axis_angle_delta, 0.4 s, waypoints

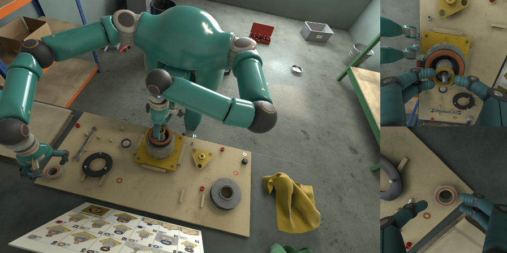R 593 -334 55, 0 0 -100, 72 -69 0, 58, tips 0 -38 136, 12 37 137, -12 37 137. L 388 6 162, 0 0 -100, 99 11 0, 32, tips 0 26 129, 12 -23 130, -12 -23 130. Base. Camera 774 139 766, -59 -4 -81, -23 97 12

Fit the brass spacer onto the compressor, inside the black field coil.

right position: 0.0 0.0 0.0; gripper: 5.8; thumb: 0.0 0.0 0.0; index: 0.0 0.0 0.0; middle: 0.0 0.0 0.0
left position: 0.1 0.1 -0.2; gripper: 1.7; thumb: 0.0 -0.7 -0.3; index: 0.0 0.5 -0.2; middle: 0.0 0.5 -0.2
base: 0.0 0.0 0.0
